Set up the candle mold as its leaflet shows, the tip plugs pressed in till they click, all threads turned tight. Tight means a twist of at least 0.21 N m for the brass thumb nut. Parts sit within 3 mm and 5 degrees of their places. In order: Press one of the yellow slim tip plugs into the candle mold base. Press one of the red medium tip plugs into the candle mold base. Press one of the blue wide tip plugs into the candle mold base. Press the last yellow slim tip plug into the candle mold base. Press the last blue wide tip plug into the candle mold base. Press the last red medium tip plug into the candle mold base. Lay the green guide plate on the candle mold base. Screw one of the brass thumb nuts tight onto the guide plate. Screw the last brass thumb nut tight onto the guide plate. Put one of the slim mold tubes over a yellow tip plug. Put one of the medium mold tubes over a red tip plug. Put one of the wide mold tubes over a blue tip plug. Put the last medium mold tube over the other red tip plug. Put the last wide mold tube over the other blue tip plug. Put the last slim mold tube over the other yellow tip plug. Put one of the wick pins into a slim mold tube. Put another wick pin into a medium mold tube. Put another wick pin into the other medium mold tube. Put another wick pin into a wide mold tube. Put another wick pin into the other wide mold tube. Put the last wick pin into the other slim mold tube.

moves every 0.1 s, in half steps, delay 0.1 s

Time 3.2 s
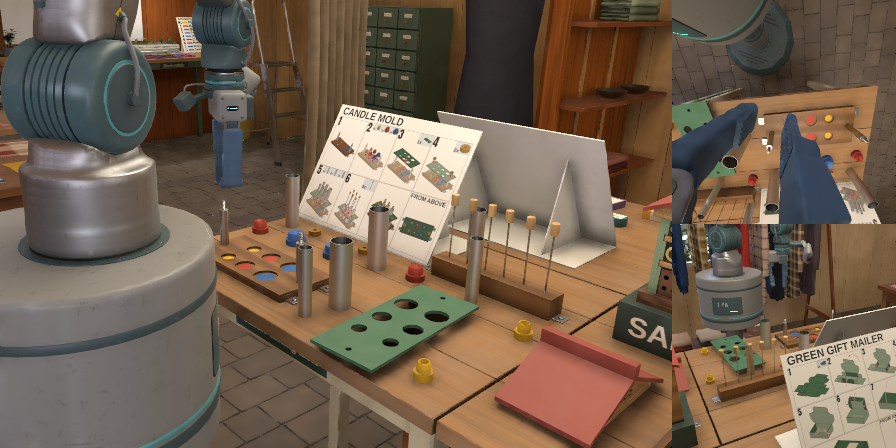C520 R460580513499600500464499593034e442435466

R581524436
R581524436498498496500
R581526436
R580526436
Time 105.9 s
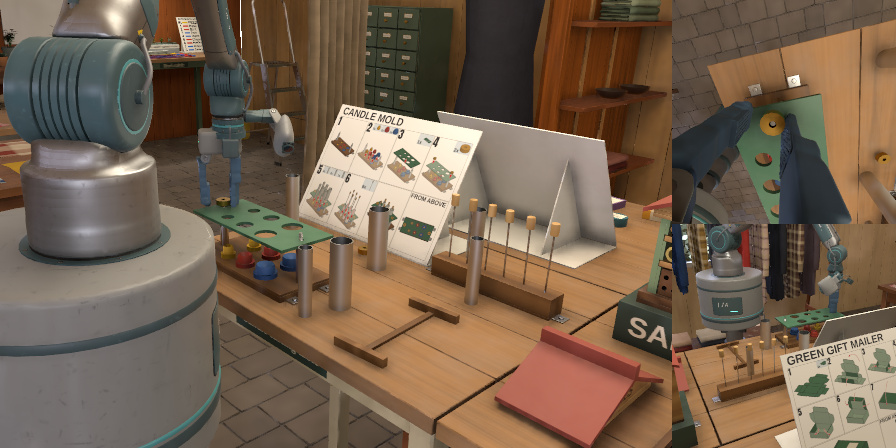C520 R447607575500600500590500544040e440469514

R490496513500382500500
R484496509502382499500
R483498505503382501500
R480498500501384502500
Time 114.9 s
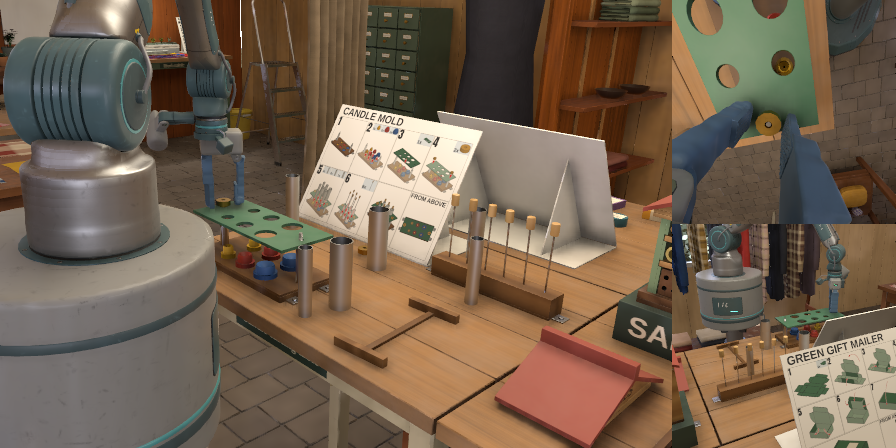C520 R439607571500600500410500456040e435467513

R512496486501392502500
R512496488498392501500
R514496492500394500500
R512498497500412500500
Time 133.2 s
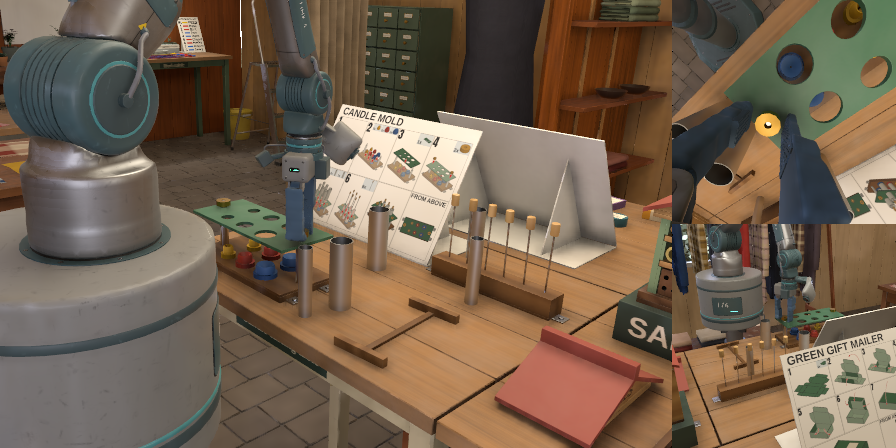C520 R486607532500600500500500600040e465457495

R481498491501382502500
R484496487503382501500
R487496484503384501500
R490498480500384500500
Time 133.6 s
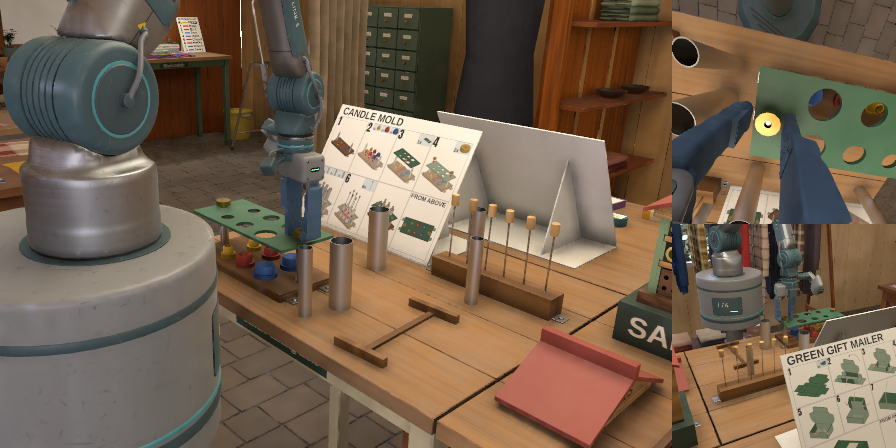C520 R483607531500600500423500564040e463456494

R494498481500384500500
R496498480498384501500
R500496480498384501500
R505496481501382502500
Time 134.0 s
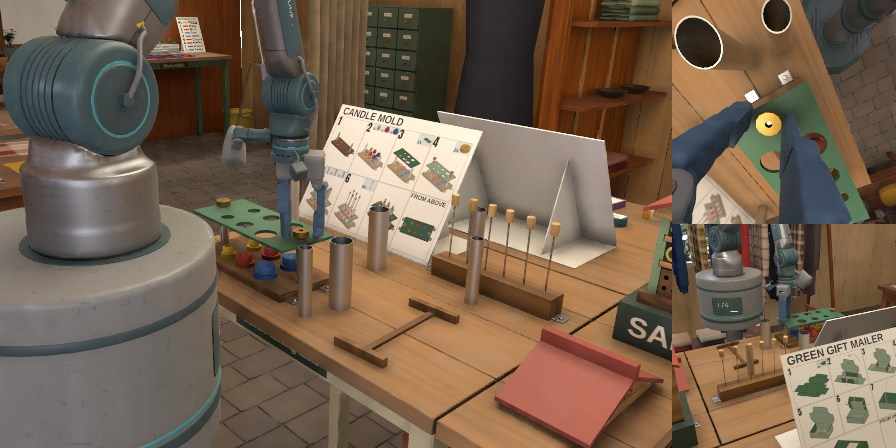C520 R482607527501600500402501482040e463455493

R509498481501382502500
R513498484500384500500
R514498488500384500500
R516496491500384500500
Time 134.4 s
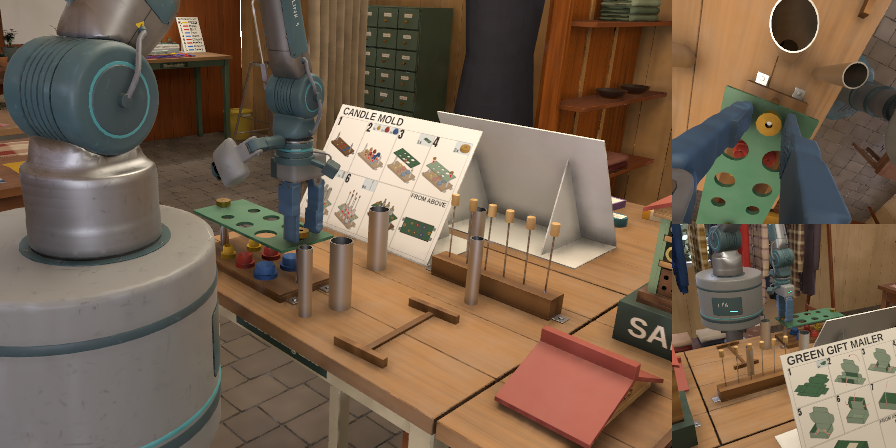C520 R485607523500600501461500408040e465455491

R517496495499384498500
R513498501499398498500
R509498505500420500500
R504498505500450500500
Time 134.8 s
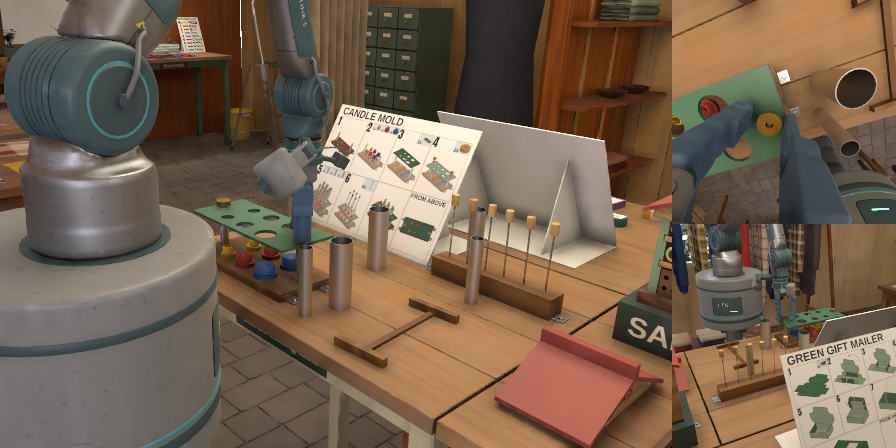C520 R488607524500600500535500406040e467455491

hold
hold
R498498496500500500460
hold
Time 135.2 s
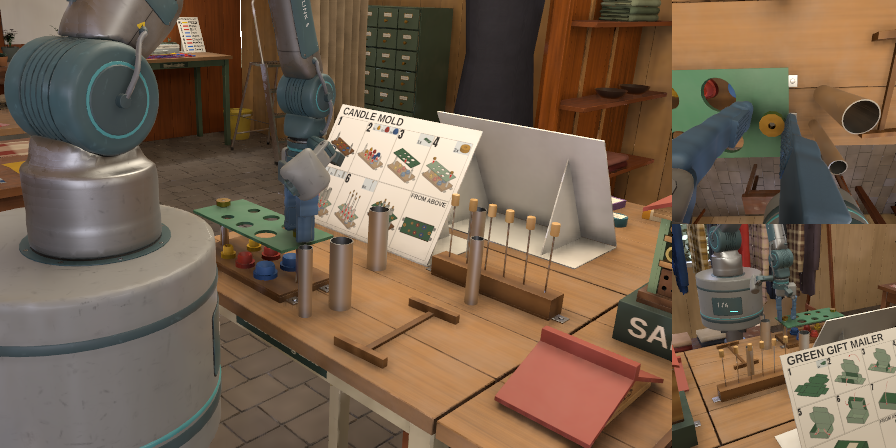C520 R488607524500600500543500410040e467455491

hold
hold
R498496496
hold
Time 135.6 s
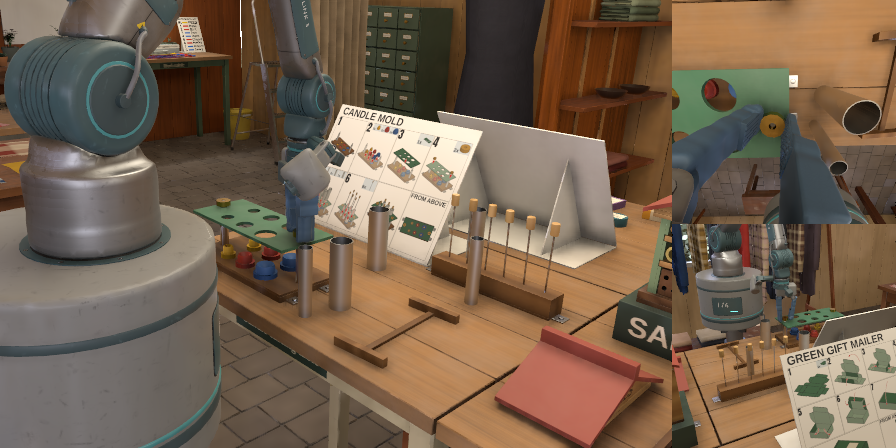C520 R488607525500600500543500410027e467456491

hold
R494496496500530500500
R489496494500576500500
R485496495500604500500
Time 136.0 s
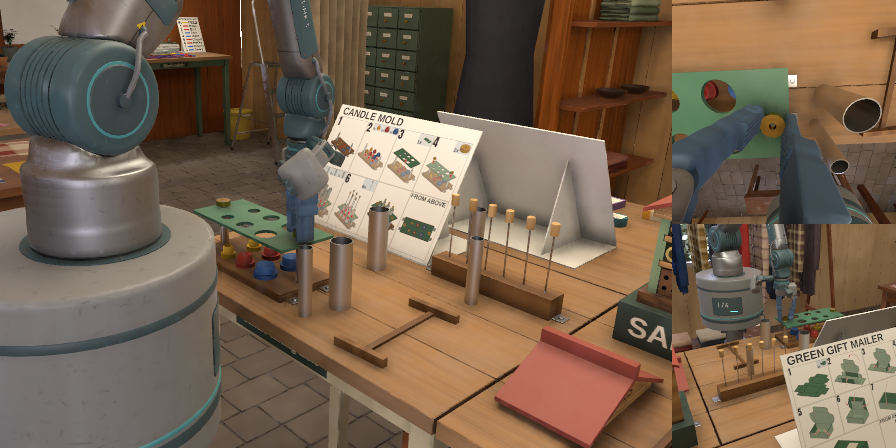C520 R488607524500600500528500404027e466455491

R484496498500612500500
R483496501500612500500
R484496504500612500500
R487496505502612499500
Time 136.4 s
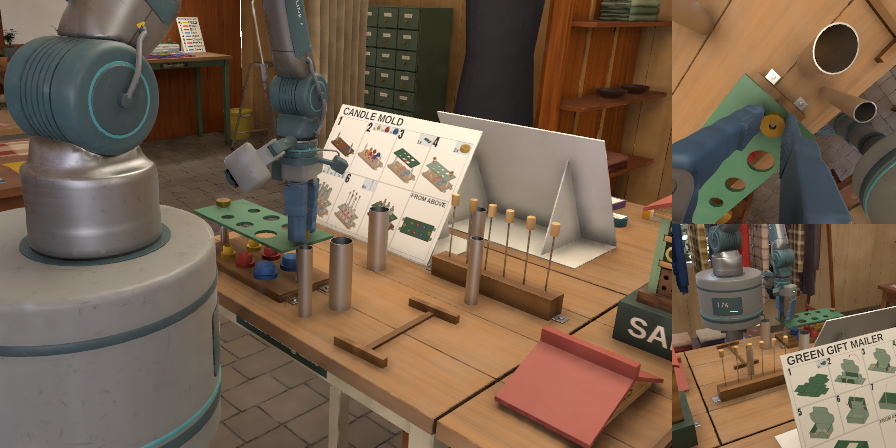C520 R485607525500600499447500415027e465455492

R489496509502612499500
R491496510502612499500
R494496511502612499500
R496496512502612499500
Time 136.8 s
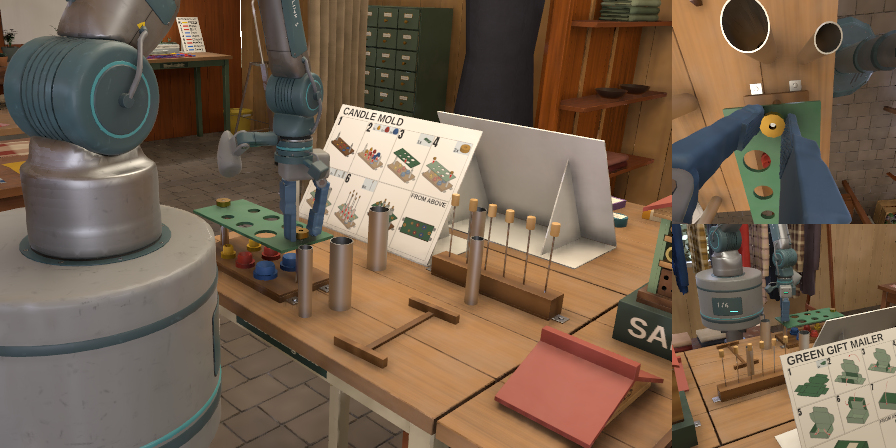C520 R483607527500600499400500494027e464456493

R500496511502612499500
R502498510501612497500
R506498508501612497500
R508498508501612497500
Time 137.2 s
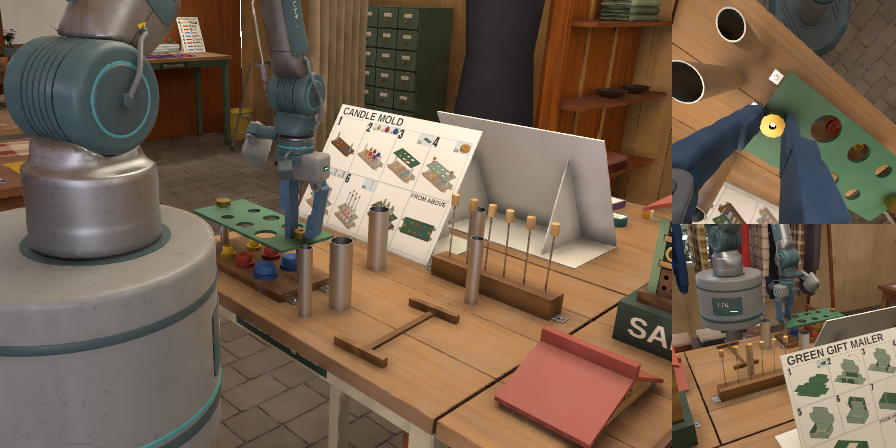C520 R484607530499600500422500562027e464456494

R510498504499614498500
R512498502499614498500
R513498499498612496500
R512498497498612496500
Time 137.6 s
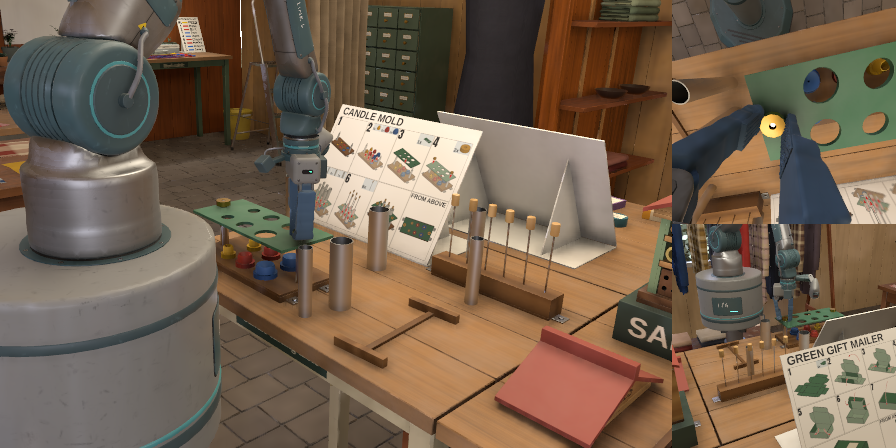C520 R486607531499600501495499600027e466457494

R512498493497612499500
R510498492497612499500
R508498488497612499500
R507498486497612499500
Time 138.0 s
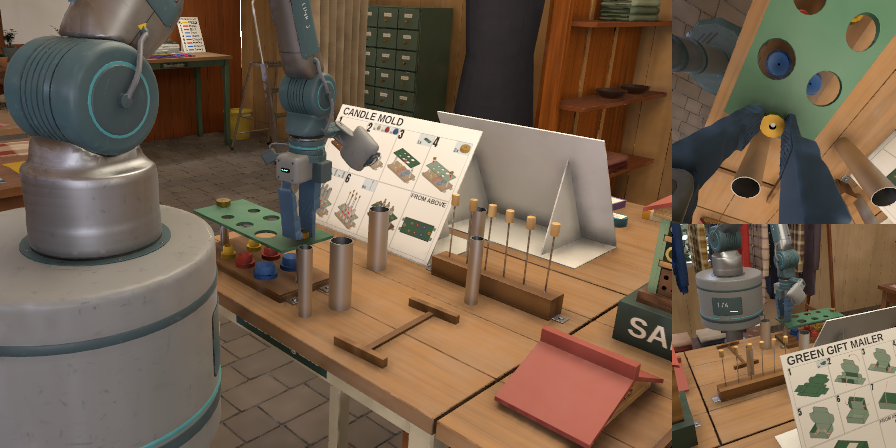C520 R489607530500600501571500570027e467457493

R504498483497612499500
R501498482497612499500
R498498484498612501500
R496498486498584501500
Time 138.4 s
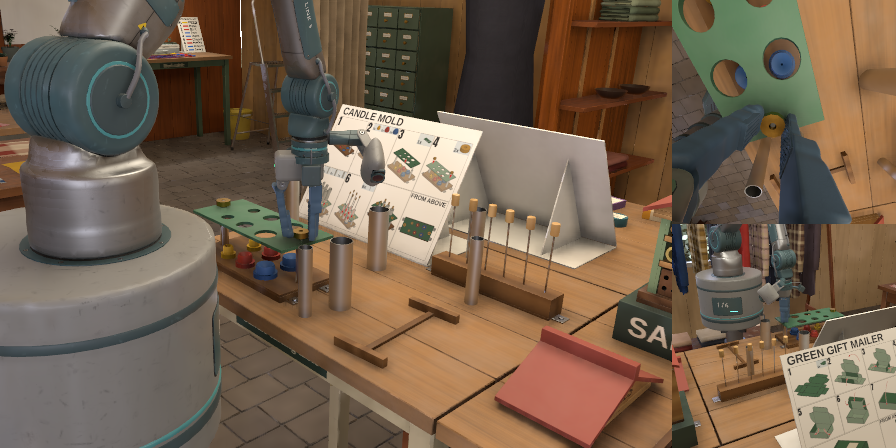C520 R490607527500600501600500493027e468456492

R496496491498538501500
hold
hold
R498496496498500501513
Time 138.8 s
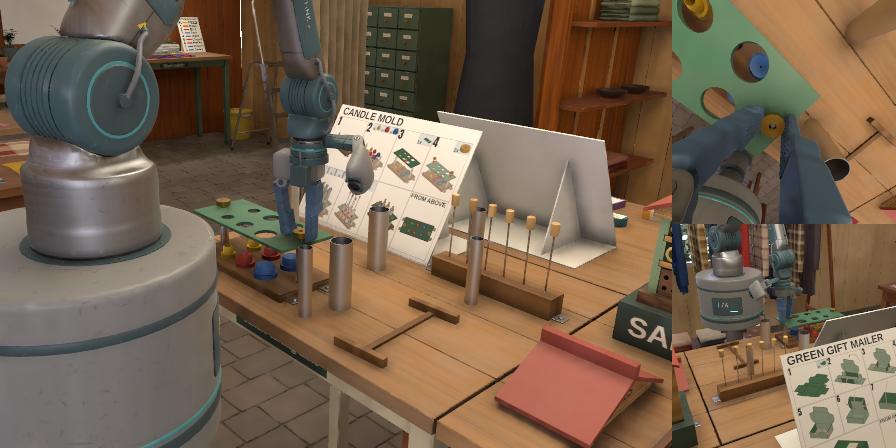C520 R490607527501600501594500466027e467456492

hold
R498496496498498501500
hold
R498498501500488500500
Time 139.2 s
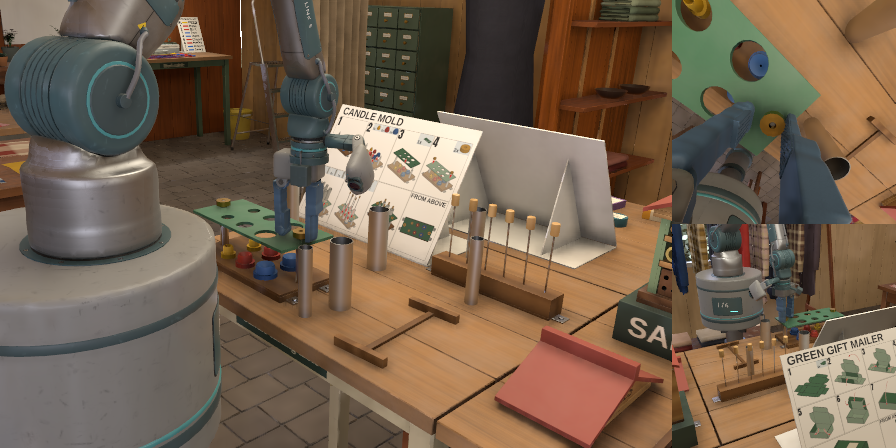C520 R490607526500600500594500466040e467456492

R504498505500446500500
R507498512500404500500
R502498516501386502500
R495498515501382502500
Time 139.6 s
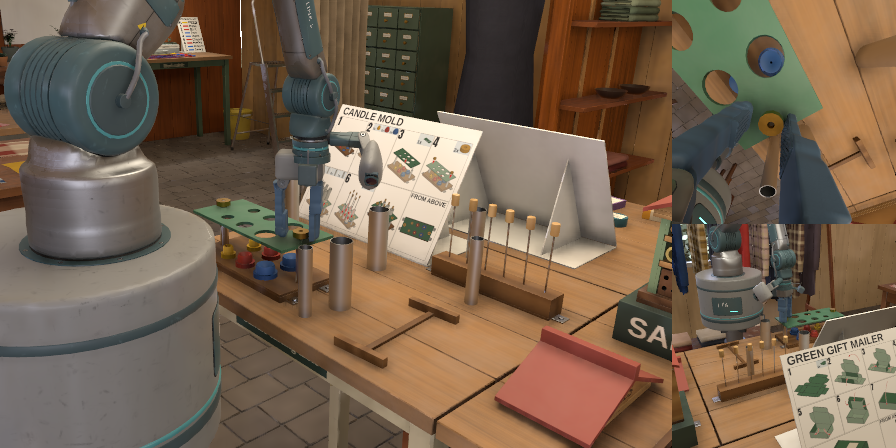C520 R491607528500600500599500514040e468457493

R490498513502382499500
R487498510502384499500
R483498507501384502500
R483496505501384502500
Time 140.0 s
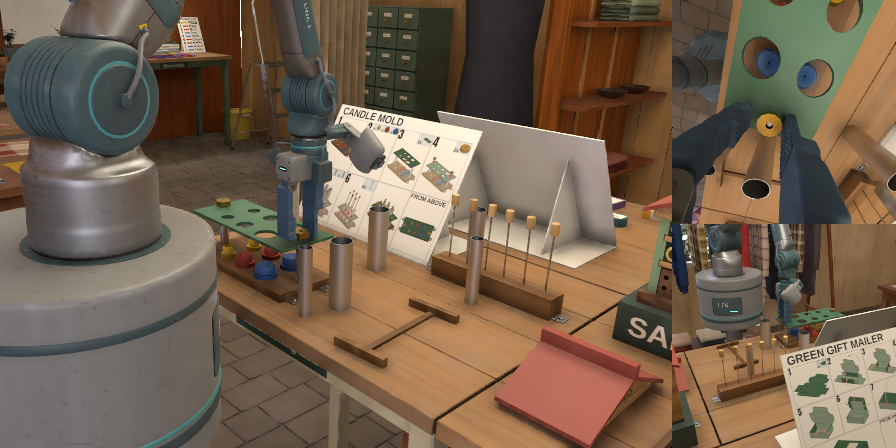C520 R489607531500600500552500585040e466458495

R481496501503384501500
R480498498503382501500
R482498492500382500500
R483496490500384500500
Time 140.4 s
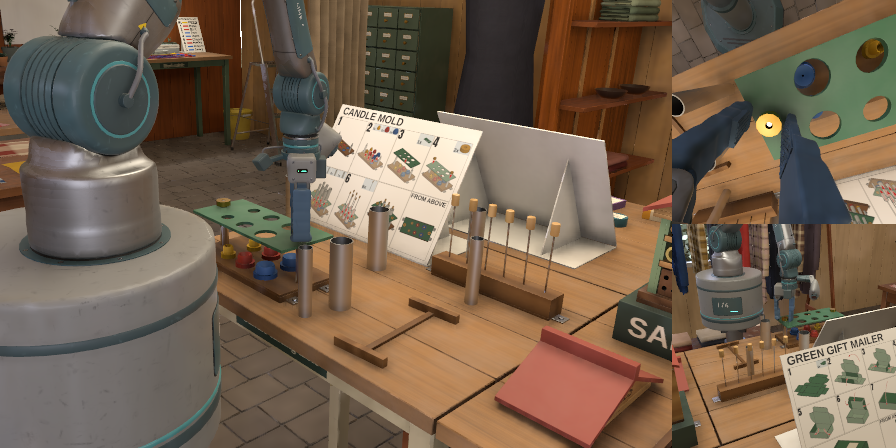C520 R485607532500600500467500594040e464457495

R486496486501384502500
R489498483501384502500
R492498482501384502500
R493498479501384502500
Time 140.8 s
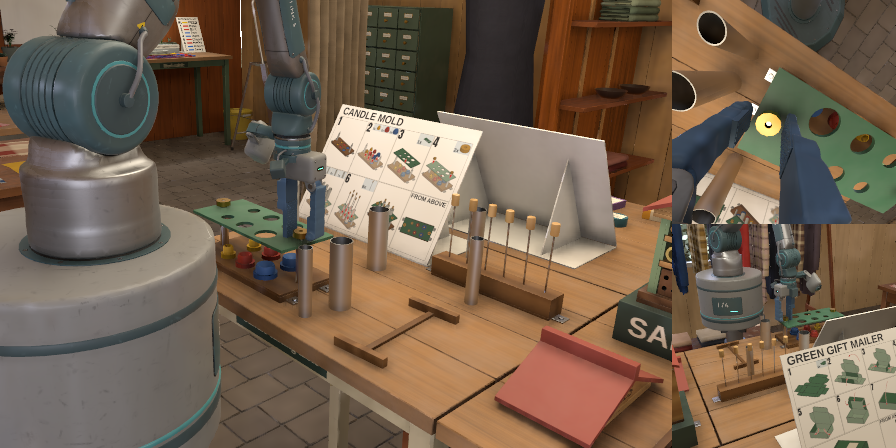C520 R482607529501600500406500535040e463456494

R498498479500384500500
R502498480500384500500
R507496480498382501500
R510496483498382501500
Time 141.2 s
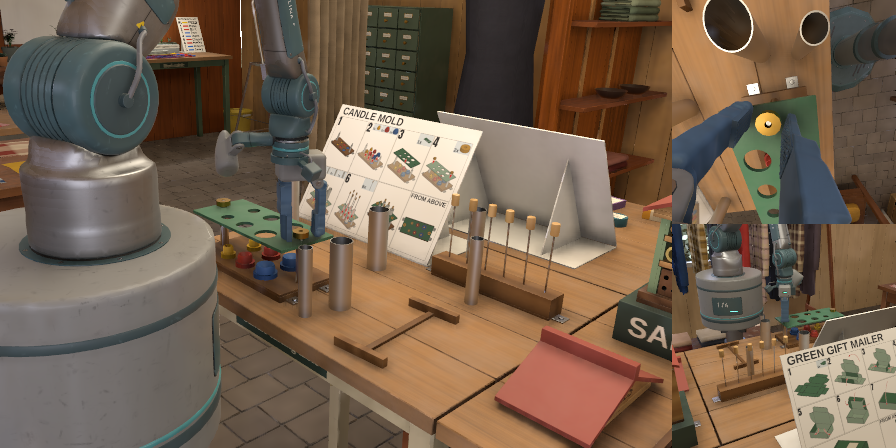C520 R483607525500600500419500441040e464455492

R514498488500384500500
R515498489500384500500
R517498493500382500500
R516498498500388500500
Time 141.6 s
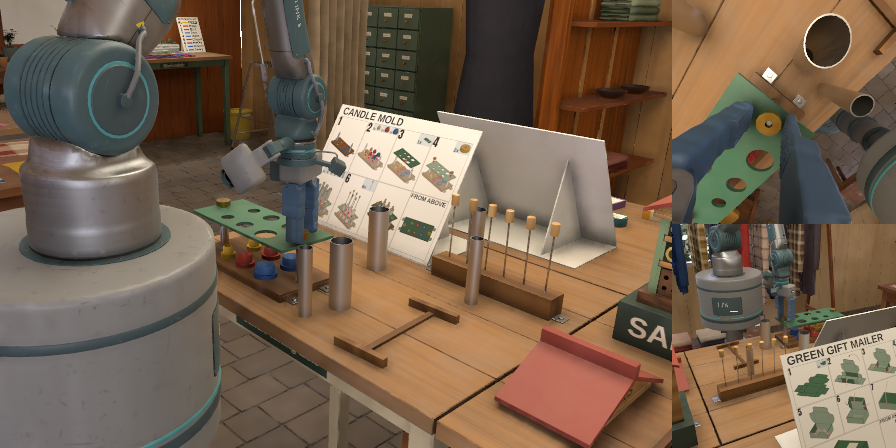C520 R485607523500600500482500402040e466455491

R512498502500410500500
R506496504499436498500
R502496504499466498500
hold
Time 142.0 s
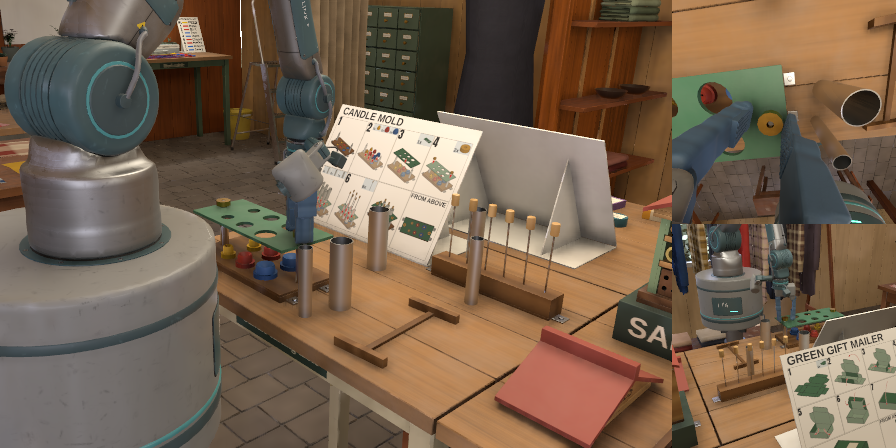C520 R488607524500600500542500409040e467455491

hold
R498498496500500500460
hold
hold
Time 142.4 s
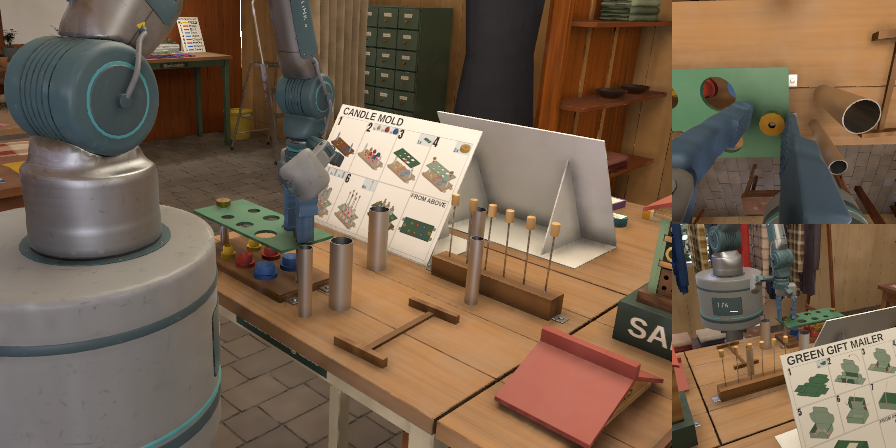C520 R488607524500600500543500410032e467456491

hold
R500498496502502499500
R496498495502530499500
R491498495500576500500
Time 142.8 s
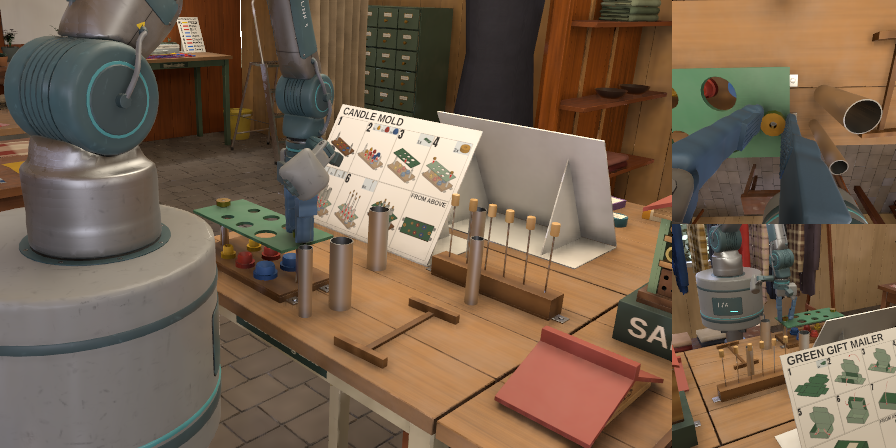C520 R488607524500600500541500409027e467455491

R488498496500604500500
R486498497500612500500
R487498501502614499500
R488498503503614501500
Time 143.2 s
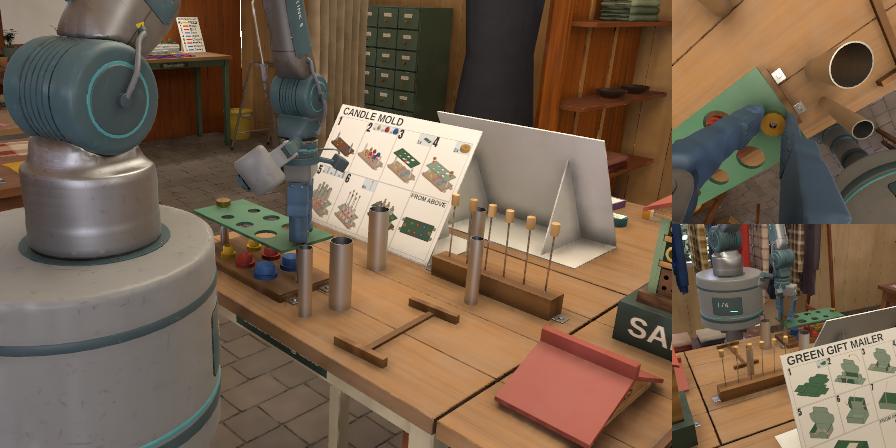C520 R485607524501600499467500406027e465455492

R489498505503612501500
R492498506502612499500
R492498508502614499500
R495498509502614499500
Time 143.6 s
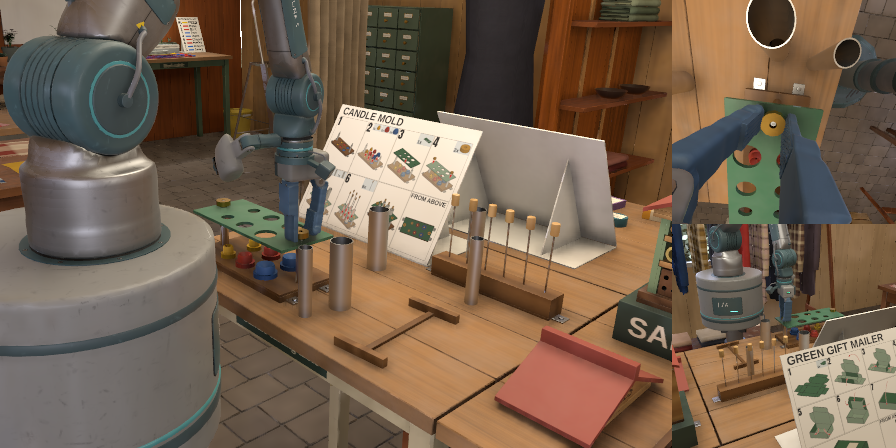C520 R483607526500600499407500462027e464456493

R497498508502612499500
R501498508501612497500
R503498507501614497500
R505498507501614497500
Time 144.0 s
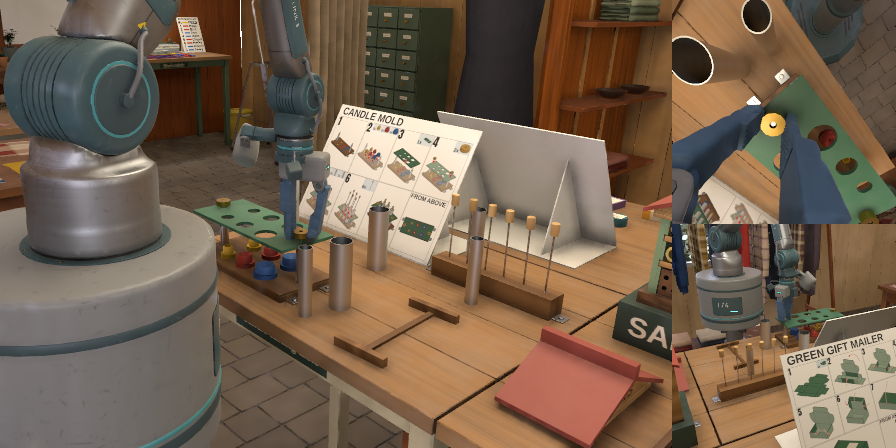C520 R484607529499600500410500544027e464456494

R506498504499614498500
R508498503499612498500
R509498501499612498500
R510498498499614498500
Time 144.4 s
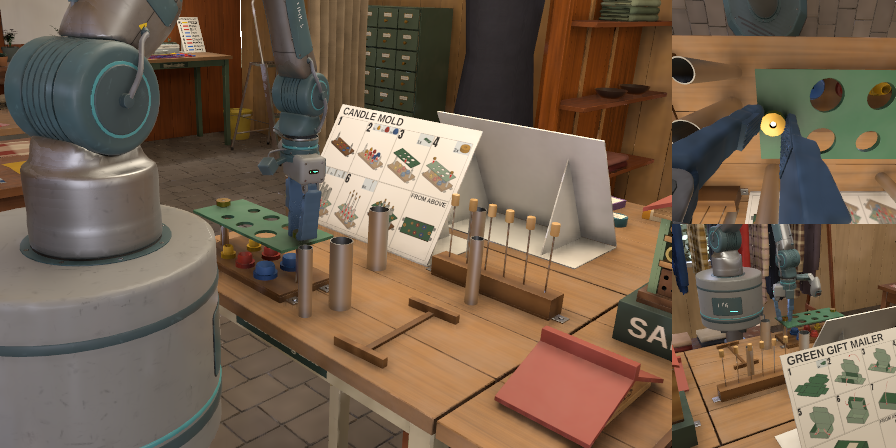C520 R486607531499600501473499596027e465457494

R508498494497614499500
R510498492497614499500
R507498491497612499500
R506498489497612499500
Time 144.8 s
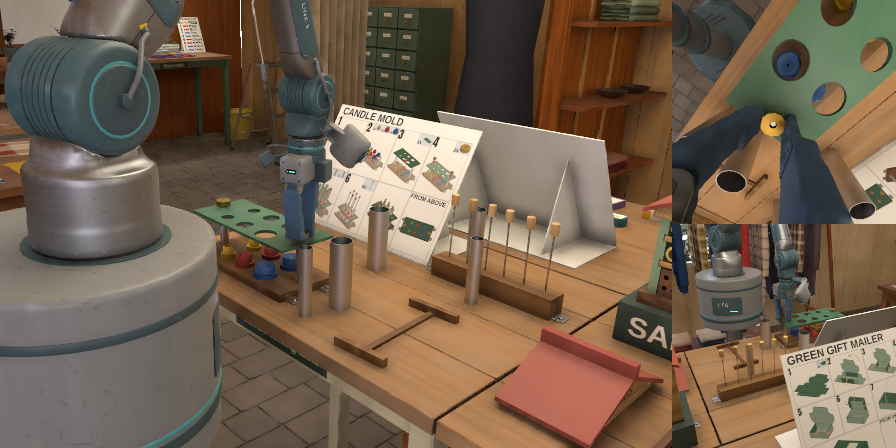C520 R489607530500600501563499577027e467457493

R504498488497614499500
R503498486497614499500
R500498485498612501500
R498498486498612501500
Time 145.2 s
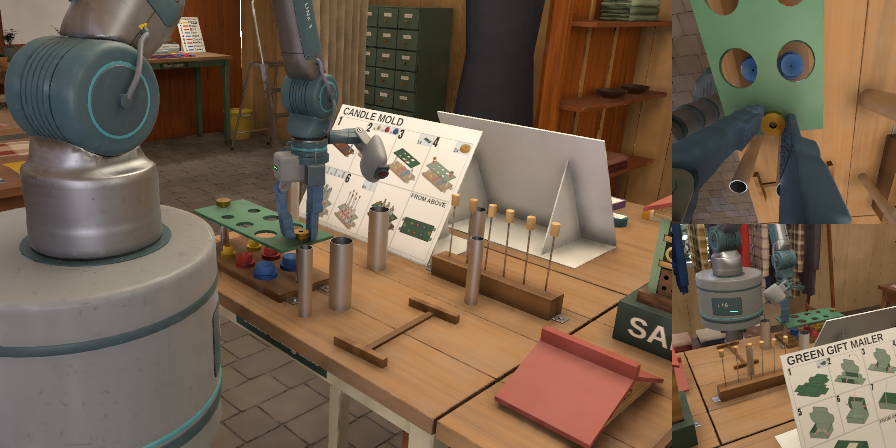C520 R490607528500600501599499514027e467457492

R497498488498584501500
R498498494498540501500
hold
hold
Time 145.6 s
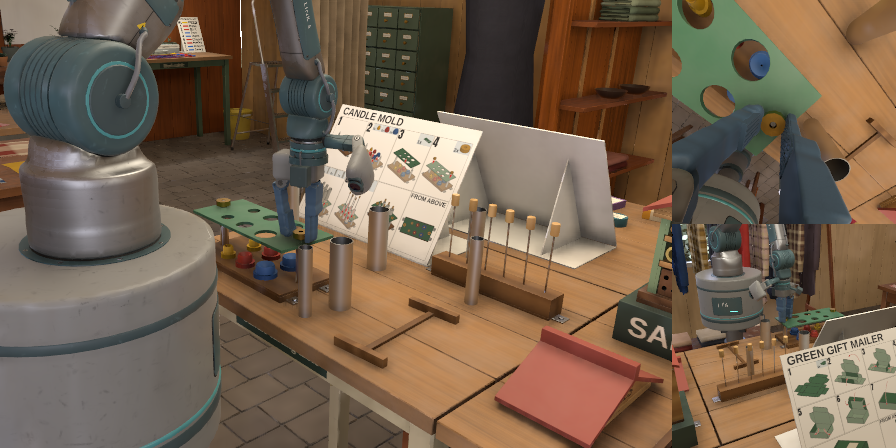C520 R490607526501600500594500466027e467456492

R499498498500498500513
hold
hold
hold
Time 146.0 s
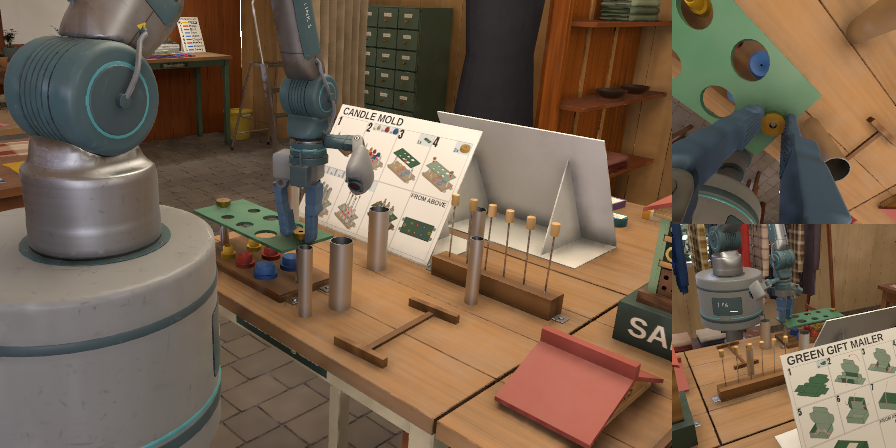C520 R490607526501600500594500467040e468457492

hold
R501498502500470500500
R506498508501424502500
R505498513501392502500
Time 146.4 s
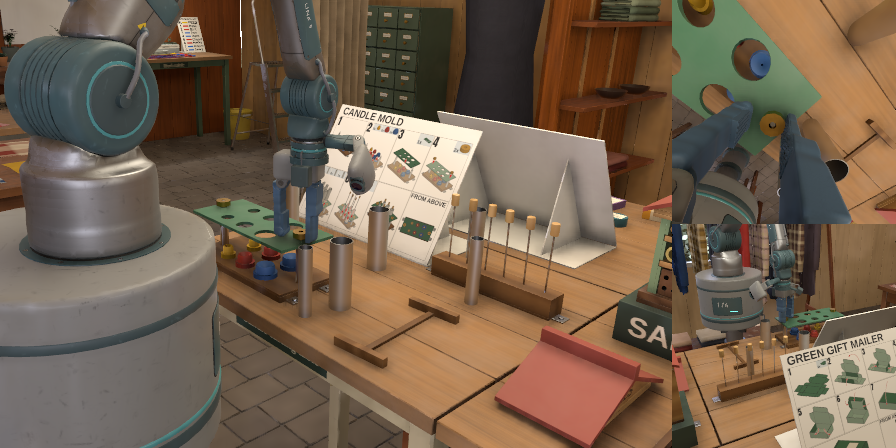C520 R490607527500600500598500483040e468457493

R499498513500384500500
R493496514500382500500
R488496514502382499500
R484498509502384499500
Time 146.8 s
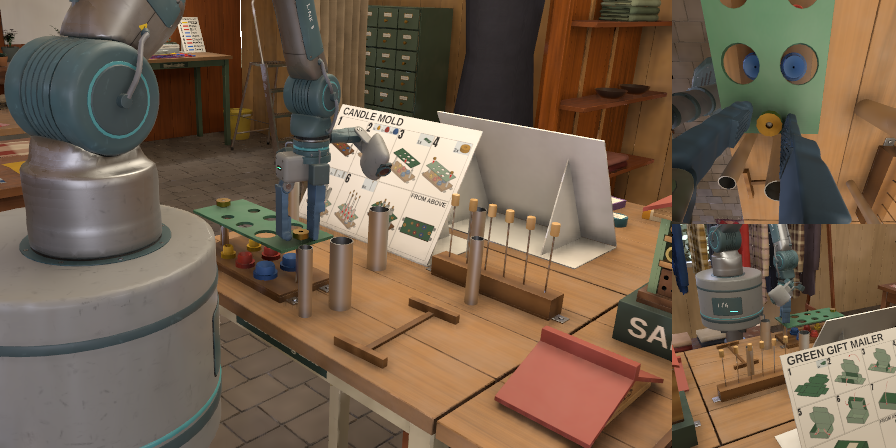C520 R490607531500600499577500564040e467458494

R483498505501384502500
R482498503501384502500
R480498500501384502500
R480496493503384501500
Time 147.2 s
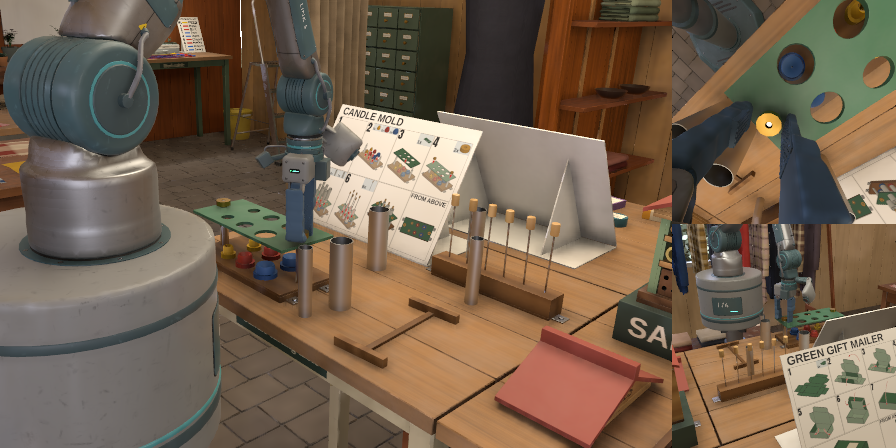C520 R486607532500600500500500600040e465458495

R481496491503382501500
R484498487500382500500
R487498484500384500500
R490496482501384502500
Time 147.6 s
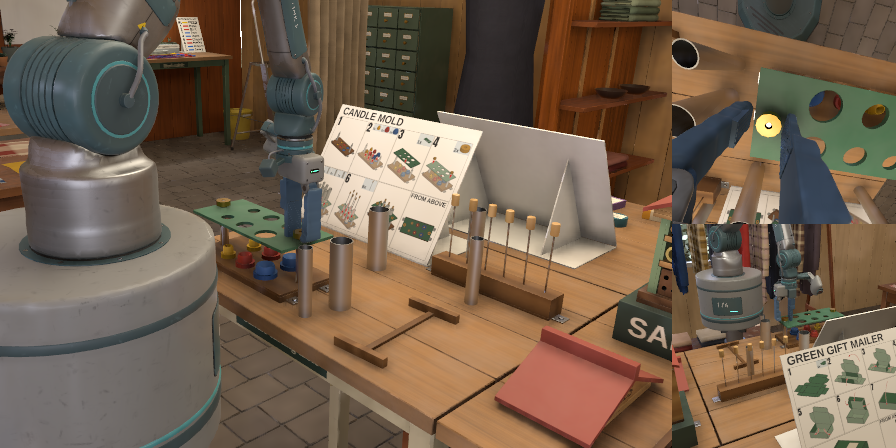C520 R483607530501600500423501563040e463456495

R494496481501384502500
R498498479498384501500
R500498480498384501500
R503498481500384500500
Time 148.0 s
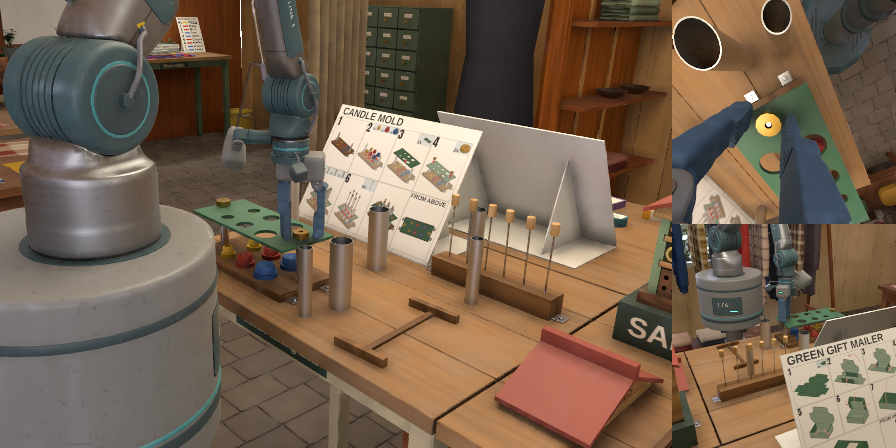C520 R482607527500600500402500481040e463455493

R508498482501382502500
R513498484500382500500
R516498487500384500500
R516496491498384501500
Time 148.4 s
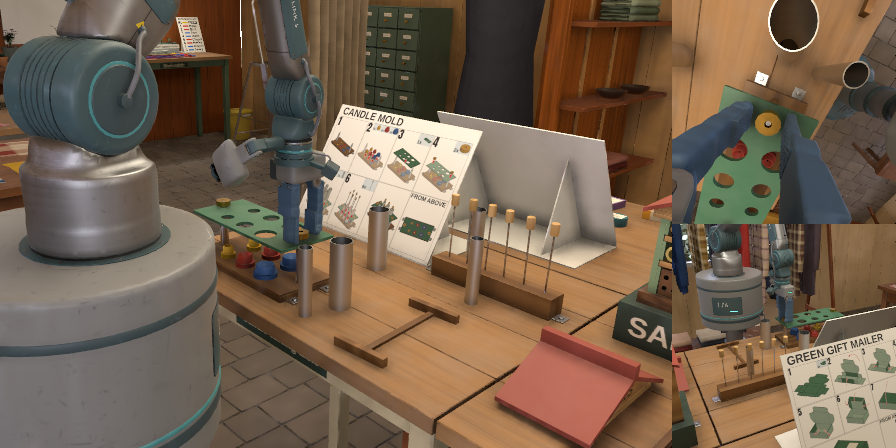C520 R484607523500600501452501412040e466455491

R516496496498384501500
R513498501500398500500
R508498503502420499500
R503498503501450497500
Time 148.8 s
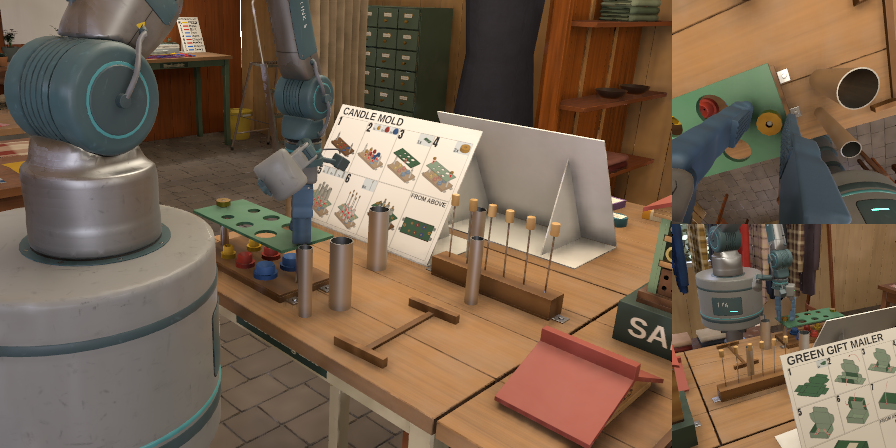C520 R488607523499600500529500404040e467456491

R501498502499480498500
hold
hold
R498496496500502500460
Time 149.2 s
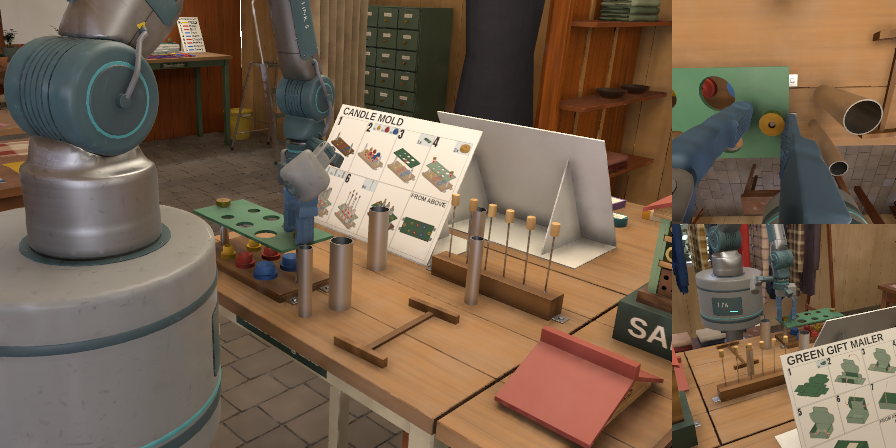C520 R488607524500600500543500410040e467456492

hold
R499498498502500499500
hold
hold
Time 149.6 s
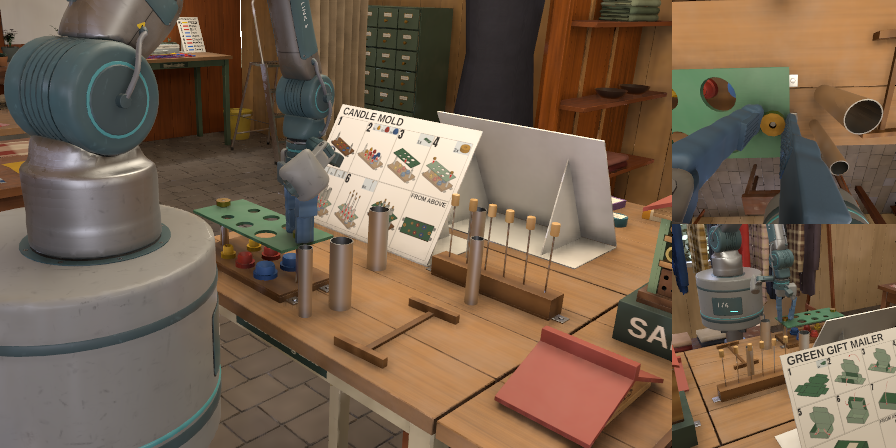C520 R488607524500600500543500410027e467456492

R496498495500530500500
R491498493500574500500
R487498495500604500500
R486498497500612500500
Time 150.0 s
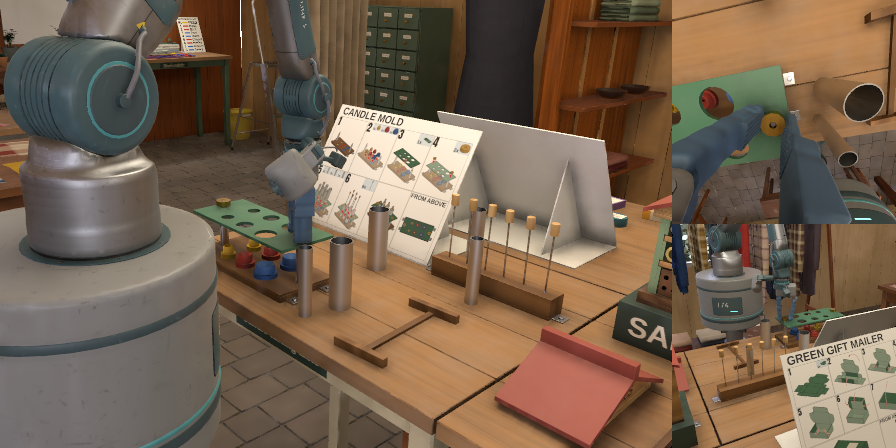C520 R487607524500600500509500400027e466455492

R487498499500614500500
R488498503502614499500
R489498505502612499500
R490498506502612499500
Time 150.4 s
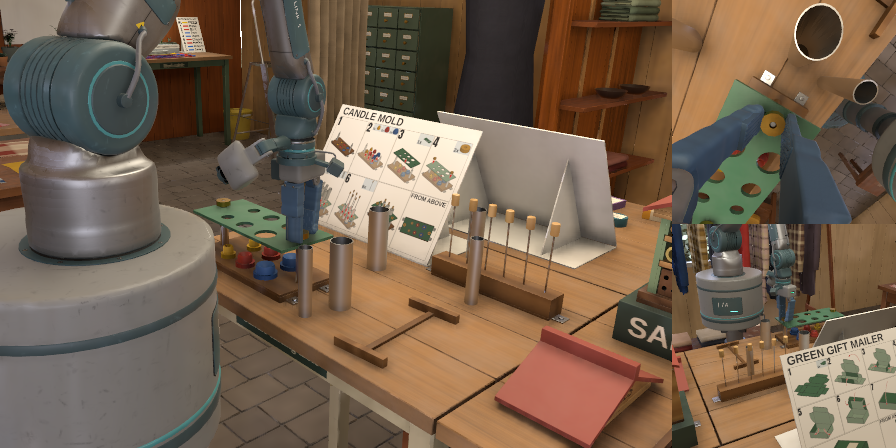C520 R484607525501600499431500428027e464455493

R492498508502614499500
R495498509502614499500
R497498508502612499500
R501498508502612499500
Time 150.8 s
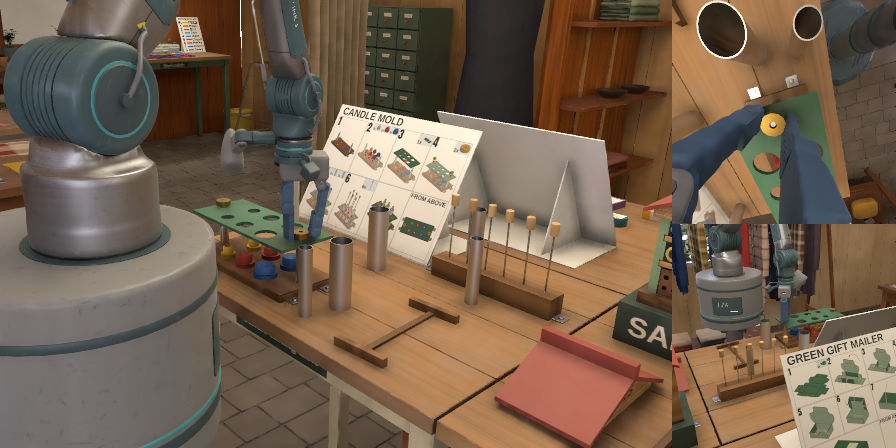C520 R483607528500600499400500504027e464456494

R503498507501614497500
R505498507501614497500
R506498504499612498500
R508498503499612498500
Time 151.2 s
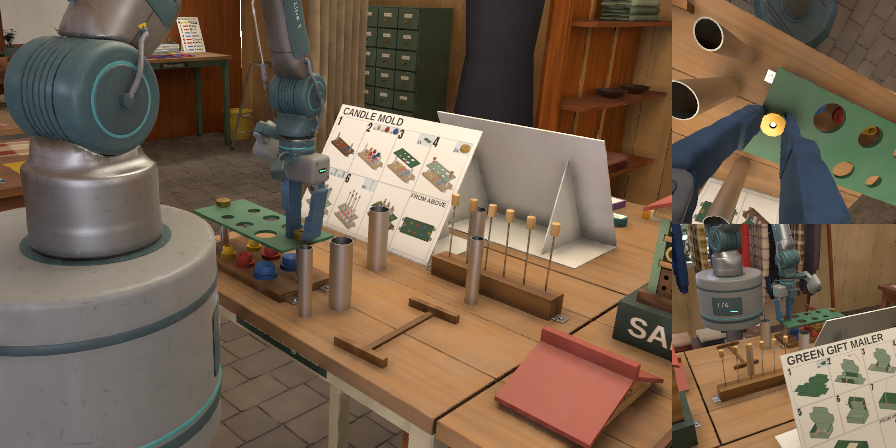C520 R484607530499600500436499577027e465457494

R509498501499614498500
R510498498499614498500
R511498495497614499500
R510498492497614499500
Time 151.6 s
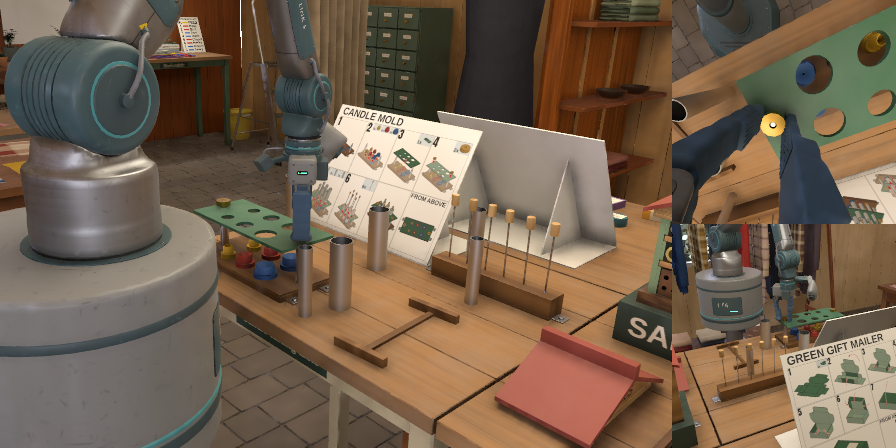C520 R487607531499600501516499599027e466457494

R509498490497612499500
R506498489497612499500
R505498487497612499500
R503498486497614499500
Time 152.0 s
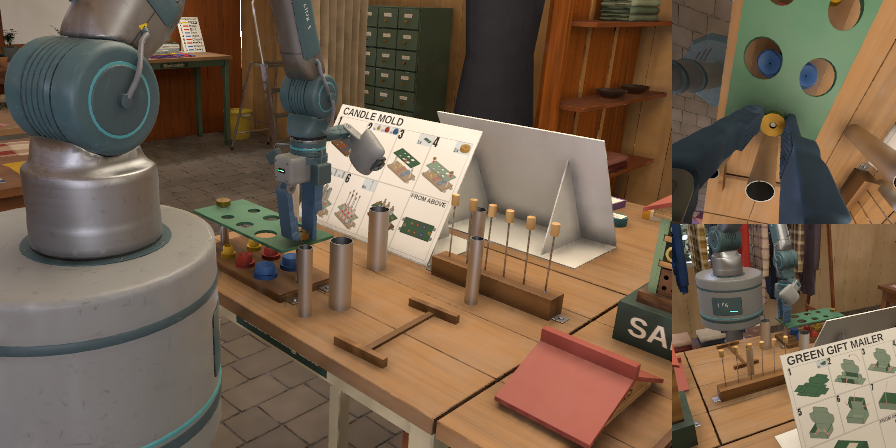C520 R489607529500600501584499554027e467457493

R500498485498614501500
R498498484498612501500
R497498488498582501500
R497498493498538501500
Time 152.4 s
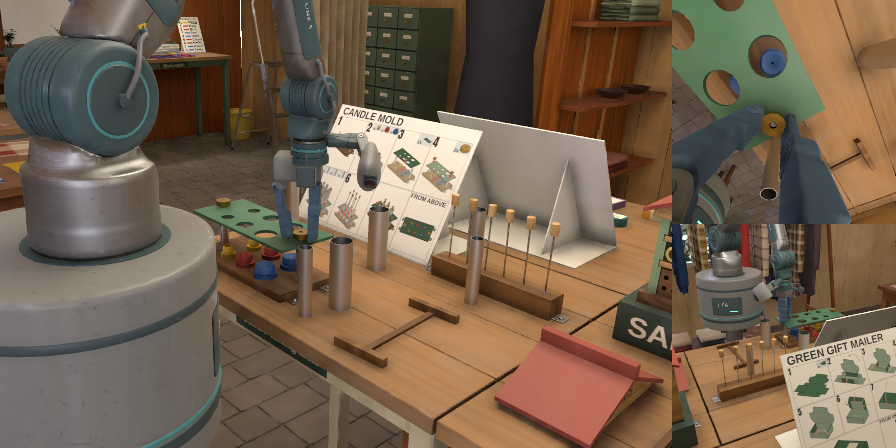C520 R490607527501600501597499475027e468457492

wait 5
R499500498
hold
hold
R499500498498500501513
